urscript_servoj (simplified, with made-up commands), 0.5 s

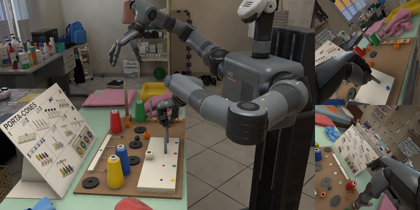R joints 74 105 -43 106 -81 79 -154, 494 -295 342, 0 0 -100, 100 0 0, 96, tips 17 -13 122, 29 106 123, 6 107 125, -18 107 121. L joints 79 49 -68 121 -112 55 -144, 383 -103 116, 4 -8 -100, -52 85 -9, 0, tips 17 -40 123, 24 -57 124, 6 -57 124, -14 -43 57. Torso joints 555. Camera 749 888 623, -29 -88 -37, -95 32 -3
right: servoj([1.2876, 1.8278, -0.7497, 1.8492, -1.4097, 1.3863, -2.6824])
right: rq_move(0)
right: set_thumb([0.017, -0.013, 0.122])
right: set_index([0.029, 0.106, 0.123])
right: set_middle([0.006, 0.107, 0.125])
right: set_ring([-0.018, 0.107, 0.121])
left: servoj([1.3738, 0.8493, -1.1853, 2.1039, -1.9512, 0.9647, -2.5196])
left: rq_move(254)
left: set_thumb([0.017, -0.040, 0.123])
left: set_index([0.024, -0.057, 0.124])
left: set_middle([0.006, -0.057, 0.124])
left: set_ring([-0.014, -0.043, 0.057])
set_torso([0.555])

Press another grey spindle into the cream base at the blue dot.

right: servoj([1.2865, 1.8185, -0.7527, 1.8368, -1.4138, 1.3879, -2.6883])
left: servoj([1.3487, 0.8343, -1.2172, 2.0895, -1.9864, 0.9470, -2.5200])
left: rq_move(253)
left: set_thumb([0.021, -0.068, 0.109])
left: set_index([0.023, -0.044, 0.118])
left: set_middle([0.006, -0.044, 0.118])
left: set_ring([-0.014, -0.043, 0.056])
set_torso([0.554])
